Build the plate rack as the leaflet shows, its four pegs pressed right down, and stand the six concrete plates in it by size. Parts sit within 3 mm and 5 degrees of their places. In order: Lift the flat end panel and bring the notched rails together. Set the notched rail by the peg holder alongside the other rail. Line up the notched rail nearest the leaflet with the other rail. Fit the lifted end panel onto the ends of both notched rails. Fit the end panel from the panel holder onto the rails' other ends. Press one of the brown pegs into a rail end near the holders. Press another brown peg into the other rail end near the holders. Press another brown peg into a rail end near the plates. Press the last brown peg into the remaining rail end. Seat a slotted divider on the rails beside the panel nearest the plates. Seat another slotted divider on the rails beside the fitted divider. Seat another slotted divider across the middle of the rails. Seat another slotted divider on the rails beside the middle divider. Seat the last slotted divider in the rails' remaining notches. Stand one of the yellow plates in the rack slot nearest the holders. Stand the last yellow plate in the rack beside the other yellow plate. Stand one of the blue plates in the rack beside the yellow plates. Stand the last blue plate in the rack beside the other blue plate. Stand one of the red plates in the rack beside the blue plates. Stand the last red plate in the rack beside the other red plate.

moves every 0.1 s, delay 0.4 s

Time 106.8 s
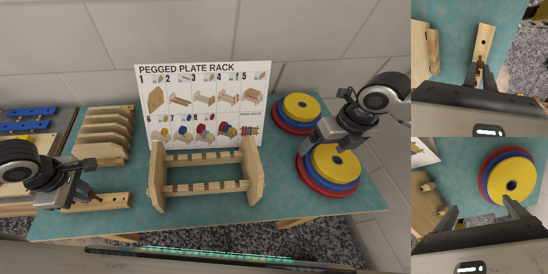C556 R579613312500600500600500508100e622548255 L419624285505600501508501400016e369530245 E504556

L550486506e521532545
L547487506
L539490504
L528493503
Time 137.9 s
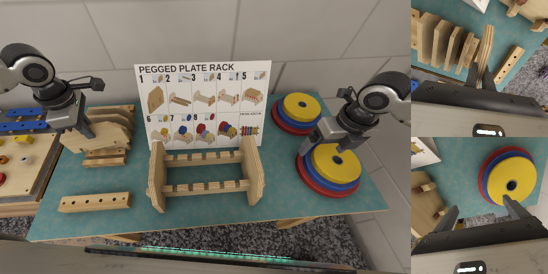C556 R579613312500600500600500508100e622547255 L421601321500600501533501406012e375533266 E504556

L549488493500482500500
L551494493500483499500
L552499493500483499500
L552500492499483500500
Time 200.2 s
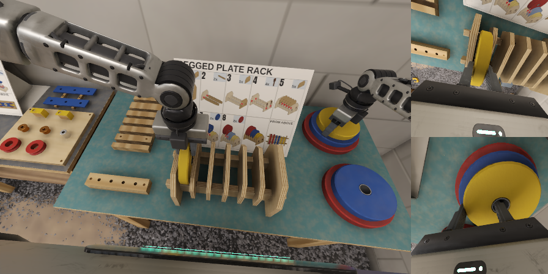C556 R612636348500600500579500562059e601555281 L486606307500600500599500490032e418524307 E504556

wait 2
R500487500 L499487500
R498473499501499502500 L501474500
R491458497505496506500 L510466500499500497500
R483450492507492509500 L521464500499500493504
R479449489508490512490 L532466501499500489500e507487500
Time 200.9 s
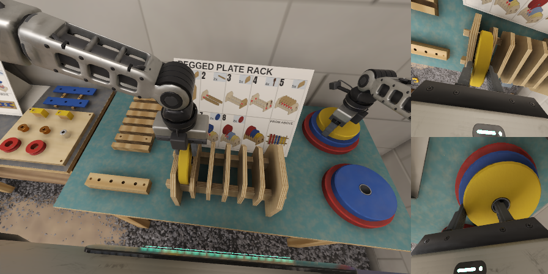C556 R612633347499600499578501562059e602555280 L485602307500600500599500490032e418523307 E504556

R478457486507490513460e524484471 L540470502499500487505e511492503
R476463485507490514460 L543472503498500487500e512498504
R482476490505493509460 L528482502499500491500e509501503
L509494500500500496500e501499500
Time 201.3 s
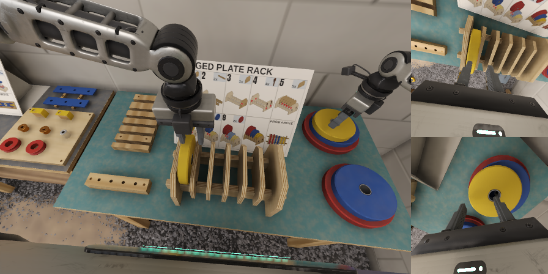C556 R605612344485598508570505571051e614547270 L496587308512599498599488490038e419517307 E504556

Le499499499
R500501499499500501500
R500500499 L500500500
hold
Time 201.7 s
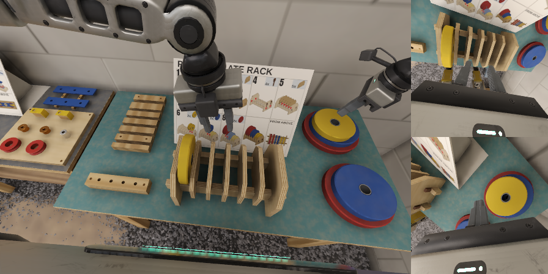C556 R599604340474596512564507577000e620544262 L506581308523597497597477490038e422516308 E504556

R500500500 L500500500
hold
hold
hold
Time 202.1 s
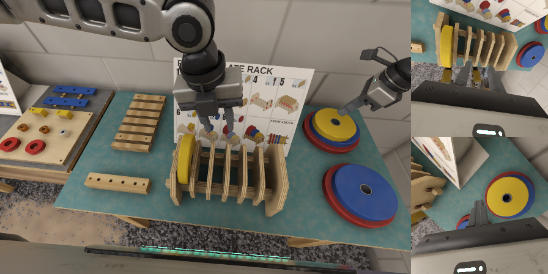C556 R599604340473596512564509577000e620544262 L506580308523597497597477490038e422516308 E504556

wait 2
R506513502498499495523
R513527505496498490540
R518536507494497486540
R520537507494496485530
R516531506495497487500
R512523504497498490500
R507512502
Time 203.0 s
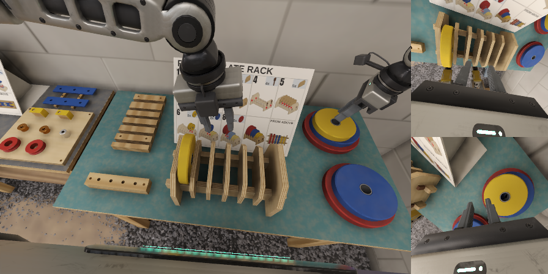C556 R604614342486599506562505578052e616547268 L506580308523597497597477490038e422516308 E504556

R502503500499500498500
hold
hold
hold
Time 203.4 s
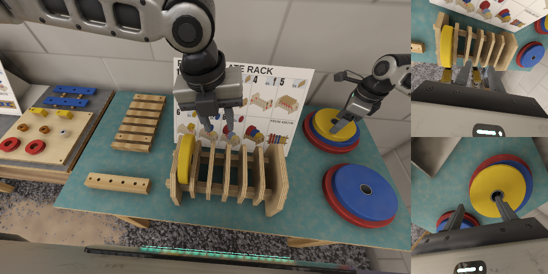C556 R609624344500600500560500580070e610551274 L506580308523597497597477490038e422516308 E504556

R501512500
R501524501
R500527501
R500522500
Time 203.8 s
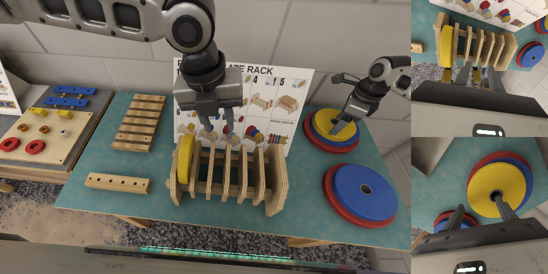C556 R609624344500600499560500580070e610550274 L506580308523597497597477490038e422516308 E504556

R500512499
R500504500
hold
R500500500
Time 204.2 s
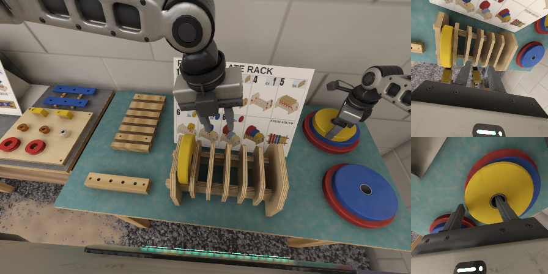C556 R610634344500600499560500580070e606555276 L506580308523597497597477490038e422516308 E504556

R500499500500500500460
R500499500500500500460
R500500500500500500460
R501500500500500500490
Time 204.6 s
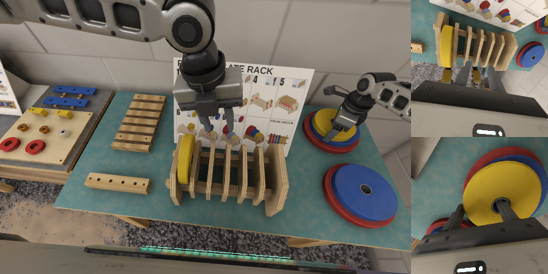C556 R610635344500600500560500580070e606556276 L506580308523597497597477490038e422516308 E504556

R501500500500500500490
R501500500500500500490
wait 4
R500487500 L510494501500500497500
R498473499501499501500 L522488501499500493503
R491458499504497506500e521479484 L532482500499500489500
R486448495506495510500 L536479501499500487500
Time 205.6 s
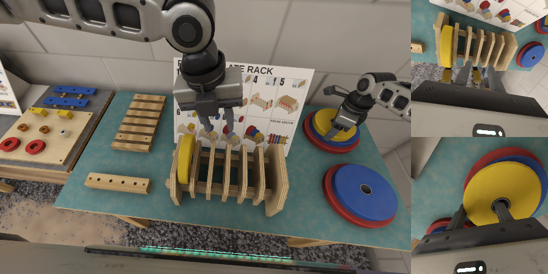C556 R610635344500600500560500580059e606556276 L506580308523597497597477490038e422516308 E504556

R483445492506494512500 L536479501499500488500
R481446492506494513500 L533481501499500489503
R480447491507493514500 L526485501499500491500
R478448490507493514500 L518489501500500493500e507499501
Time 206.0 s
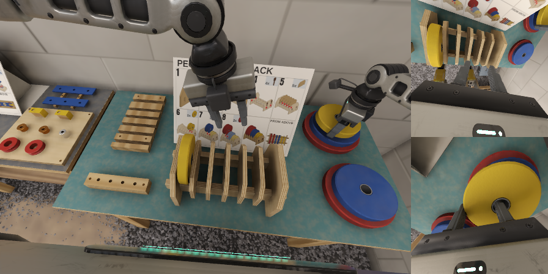C556 R606620342492600502556503583059e613549270 L519573309537593496592463490041e426517309 E504556

R474453487507493514500 L509494500500500496500
R469460483507493515500
R464471479507493515500
R459480475508492515500
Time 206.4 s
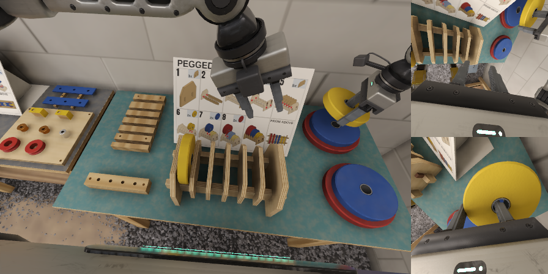C556 R598599337471595508547507588059e620542261 L530567309549587495587451491044e431517310 E504556

R455489472508492515500
R454495471507493515500
R454497471506494514500
R455498471506494514500
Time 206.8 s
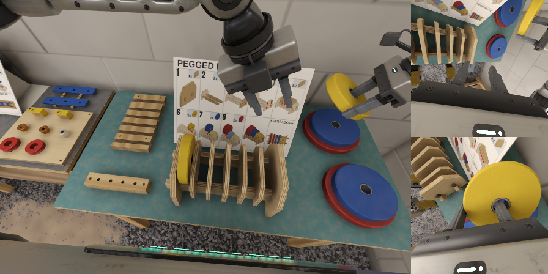C556 R583587328449585512535508593059e625540250 L531566309550587494586450491044e431517310 E504556

R455498470507493514500
R455498470507493514500
R457498471506494513500
R461498474506495512500
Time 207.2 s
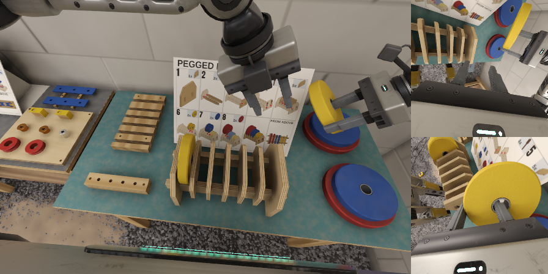C556 R563587315431571512524506597059e627538241 L531566309550587494586450491044e431517310 E504556

R471498480505496510500
R481498487504497507500
R489497494503498504500e500499501
R494497497e500497502 L500500500
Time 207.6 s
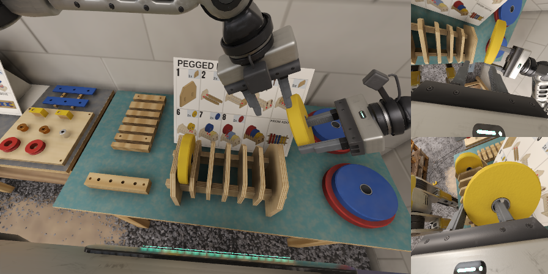C556 R547587304419558510515503599059e628539238 L531566310550587494586450491044e431517310 E504556

hold
hold
R500498500
hold
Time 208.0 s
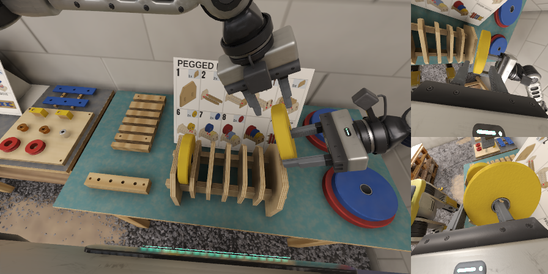C556 R539587299414550509511501599059e627539238 L531566310550587495586450491044e431517310 E504556

hold
L507511498
L515522497
L516525497
L512521498
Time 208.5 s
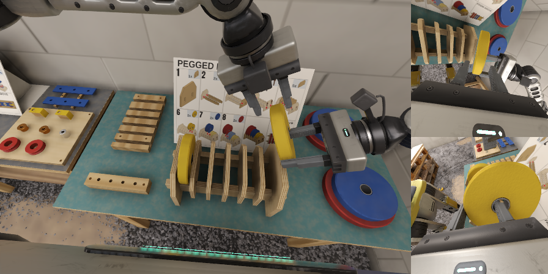C556 R539587298414550509511501599059e627539238 L531567310550587495586450491044e432517310 E504556

L507512499
L502504500
hold
hold
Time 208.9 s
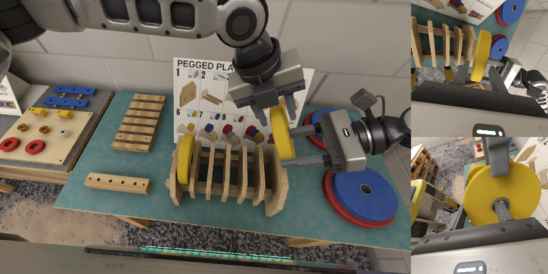C556 R539587298414550509511501599059e627539238 L537576308550587494586450491044e438522311 E504556

hold
L500499500500500500460
L500499500500500500460
L500500499500500500460
L500500499500500500490
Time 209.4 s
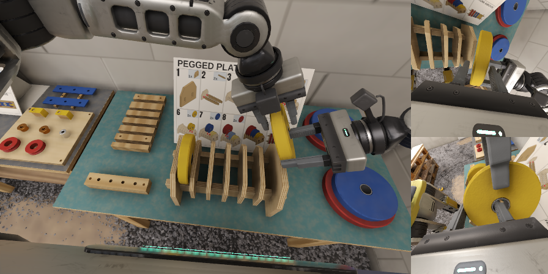C556 R539587298414550509511501599059e627539238 L538577309550587494586450491044e438523311 E504556

L500500499500500500490
L500500499500500500490
hold
hold
hold
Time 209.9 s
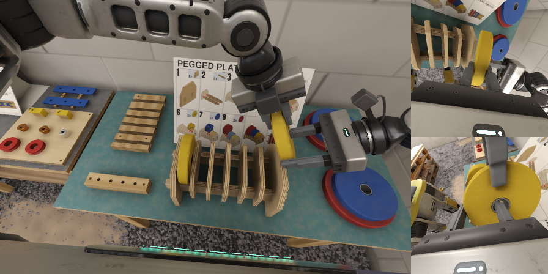C556 R539587298414550509511501599059e627539238 L538577309550587494586450491026e438523311 E504556

hold
R499500500501500500511
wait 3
R500500499
hold
hold
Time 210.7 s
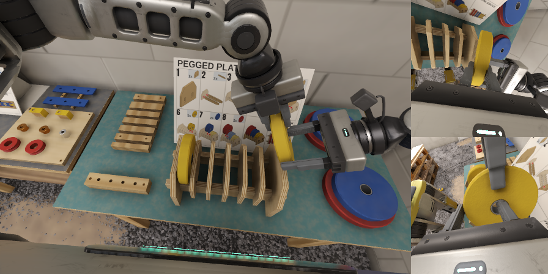C556 R539587299414550510511500599070e627539238 L537578308548587494587451491026e439523311 E504556

hold
R506497499
R517490497
R529491495499501498500 L493498500501500501500
R537501493498502493500 L480500499501500506500
R540513493497503488504 L468501498501500510500e487487498
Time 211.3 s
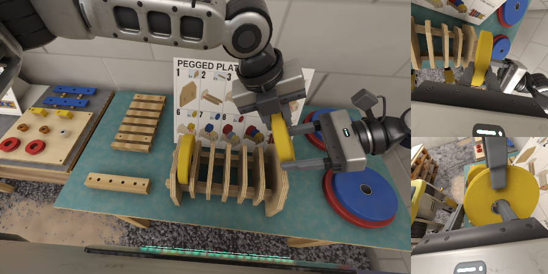C556 R540587298414550509511500599070e628538237 L538578308549587494587451491026e439523311 E504556

R538522492497503485500 L460502498502500513500e485484497
R535527491496504484500 L455503497502500515500e485484496
R535529491496504484500 L454504496502500516500e485485495
R536529491496504483503 L455503497502500516500e487485495
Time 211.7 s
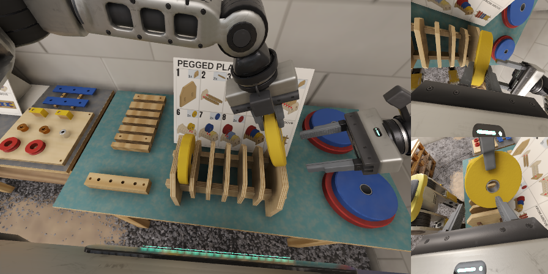C556 R555587296420559511514501599074e629529229 L530579308540591496591459490026e436520311 E504556

R536528491495504483500 L456502497501500516500e488487495
R536527491496504483500 L462501498501500513500
R536527491496504484500 L471501498501500510500
R537527491496504484504 L482499499501500507500
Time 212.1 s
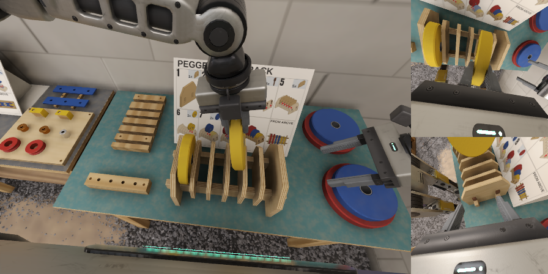C556 R571599292437577511520503598077e628525226 L510581307517599499598483489026e430513309 E504556

R537527491496504483500 L492498499
R537527491496504483500
R536526490496504483500
R536526490496505484504
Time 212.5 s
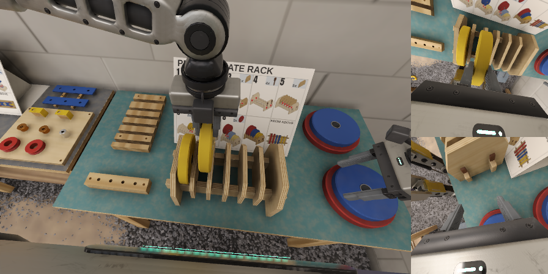C556 R587611289458590509527503596081e628524225 L498582306501600500599499489026e427510308 E504556

R535524491496504484500
R531521492496503486500
R523516494497503489500
R514510496498502493500
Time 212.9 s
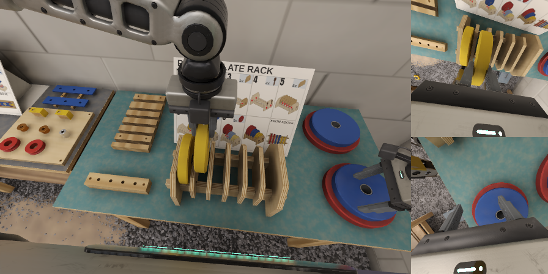C556 R603623285483598505534501594085e629526226 L497582306500600500599500489026e427510308 E504556

R506504498
hold
hold
hold
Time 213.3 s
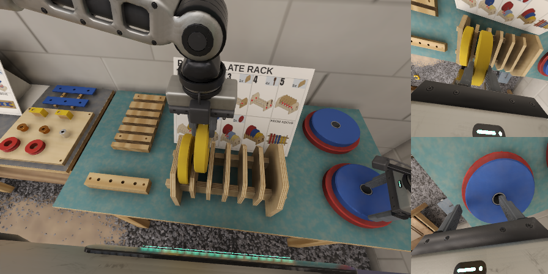C556 R614630282500600501538500593085e629529228 L497582306500600500599500489026e427510308 E504556

hold
R501511499 L500507499
R501522499 L499517499
R501525499 L499527499
R500520500 L500532500
R500512499 L500534499e507516504
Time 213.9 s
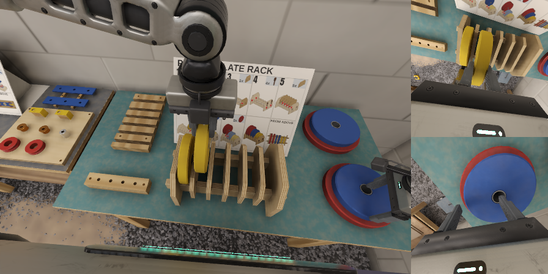C556 R614631282500600501538499593085e629530229 L497583306500600500599500489026e427511308 E504556

R500504499500500499460 L500531500
R500500500500500499460 L500520500
R500499500500500500460 L500510499
R500499500500499500490 L500502500
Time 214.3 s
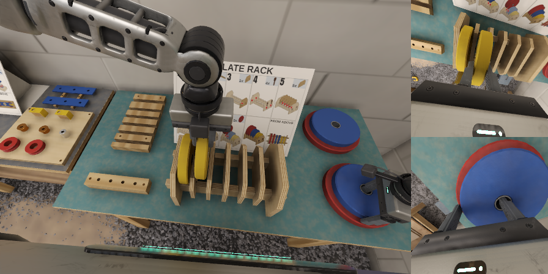C556 R614641281500600500538500593085e628536231 L497599305500600500599500489026e429519310 E504556

R500499500500499500490 L499500500500500500510
R500499500500499500490 L499500500500500500506
hold
hold
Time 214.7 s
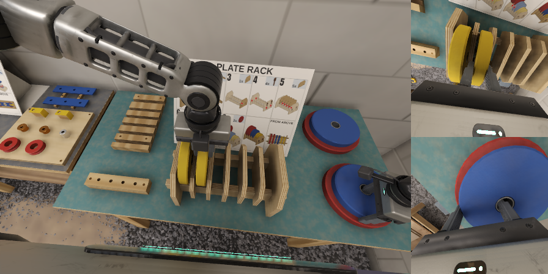C556 R614642282500600500538500593074e628537231 L497605306500600500599500489026e430523310 E504556

hold
hold
hold
hold
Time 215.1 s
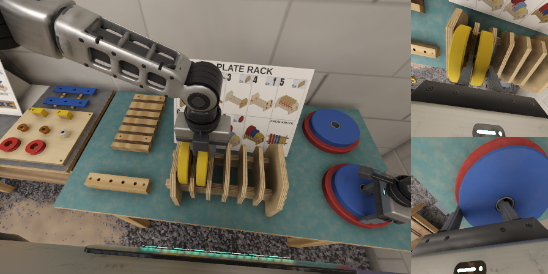C556 R614642282500600500537500593074e628537231 L497605306500600500599500489032e430523310 E504556

hold
hold
R500498501
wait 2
R498486501500500501500 L500486500
R494473501501500502500 L502470500500500499503
R481466505505498507500 L510461498500500496500
R466467506506497513500 L519458496499500492500e499482497
R459465507506497515500 L529458497498500489500e501485498
R459466506506497516500 L535460497498500487505e504490499
R459468507507496517500 L537461495498500486500e506491499
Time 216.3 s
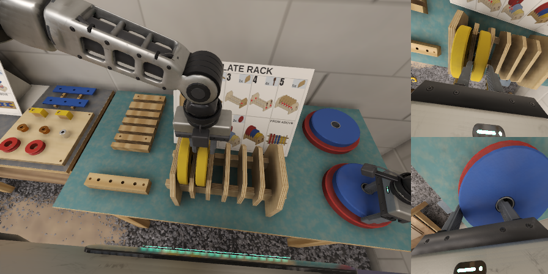C556 R610634281494600500536502593074e628531229 L499594305503600500599497489035e428518309 E504556

R458469507507496517500 L536460495499500485503
R458468506506497516500 L535462496499500486500
R458469506506497516500 L532465496498500487500
R459469506507497517500 L526472496498500490500
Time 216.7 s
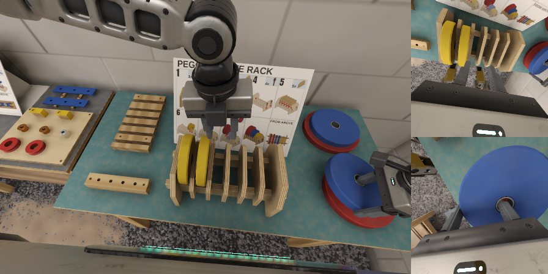C556 R592621284468595505530505595074e628526226 L513576304521598497597479490040e430512309 E504556

R459468506507497517500 L518480498499500493500
R459468505506497517500 L509489499500500496500
R458468505507496517500
R458469504507496517500
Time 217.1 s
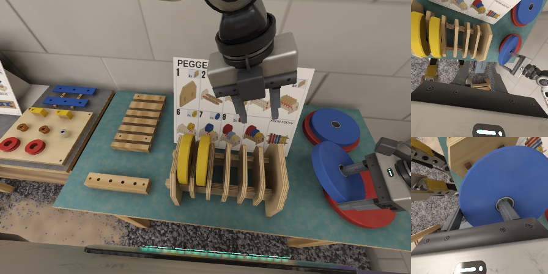C556 R576610285448585508524506597074e628524225 L526562302538593495592462490043e434510309 E504556

R459469504506497517500
R461469504506497517500
R464471504506496516500
R472477503505497512500
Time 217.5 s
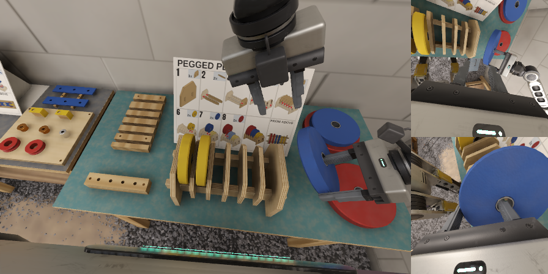C556 R557597287427568510517504598074e628526227 L530558302542591495590458490043e434509309 E504556

R481483502504499508500
R490489501503500505500
R495493500
hold
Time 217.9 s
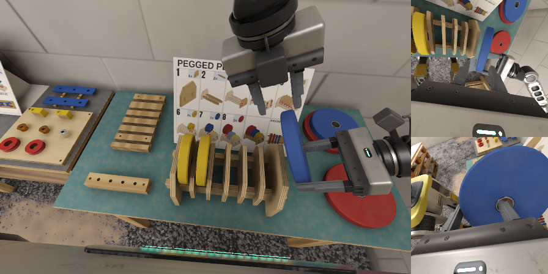C556 R541586289413548509511502599074e629532231 L530558302542591495590458490043e434509309 E504556

R500497500503499501500
hold
R500498500503500501500
hold
